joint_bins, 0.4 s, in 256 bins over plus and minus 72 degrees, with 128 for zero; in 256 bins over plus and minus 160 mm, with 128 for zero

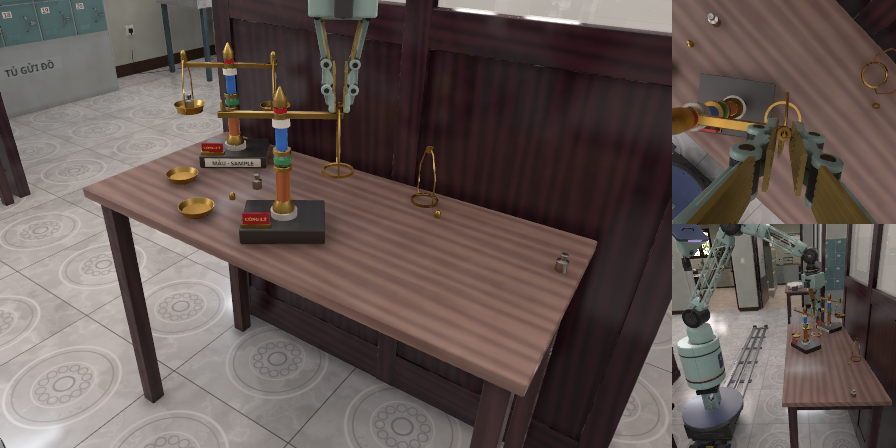R joints 17 30 89 6 56 -47, 826 -220 1056, 11 5 -99, 45 -89 0, 15. Torso joints 11. Base. Camera -106 -638 1365, 79 35 -50, 42 -91 2

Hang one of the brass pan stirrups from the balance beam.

128 128 128 128 128 128 49 128 128 128 128
